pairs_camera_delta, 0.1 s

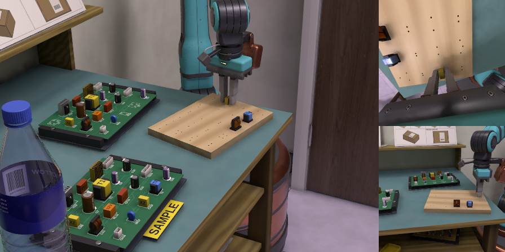R 102 -73 1653, 1 89 46, -80 -27 53, 17. Camera 1582, -2 -89 -46

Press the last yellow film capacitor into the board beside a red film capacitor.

position x=+0 y=+0 z=+0 rotation rx=-0.2 ry=+0.0 rz=+0.0
